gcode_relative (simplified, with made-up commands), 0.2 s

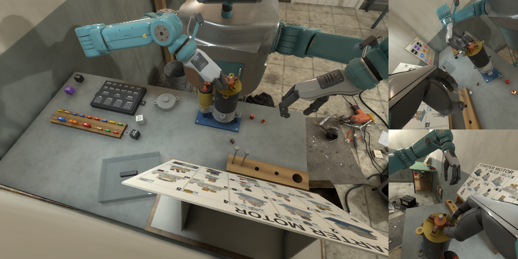R 410 39 228, -30 41 -86, 72 69 7, 8, tips 16 30 124, 15 63 126, 6 44 67. L 496 249 262, 0 0 -100, -24 97 0, 36, tips 15 -21 124, 24 -72 125, 6 -72 125. Base. Camera 847 83 668, -49 -16 -85, -26 97 -4

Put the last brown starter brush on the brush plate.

T1 G91 G1 X0.0 Y0.0 Z1.9 A0.0 B0.0 C0.0 S9.9
T1 M100 (thumb) -0.7 -1.3 0.0
T1 M100 (index) 0.0 1.7 -0.1
T1 M100 (middle) 0.1 -0.6 1.2
T2 G91 G1 X0.0 Y0.0 Z0.0 A0.0 B0.0 C0.0 S36.4
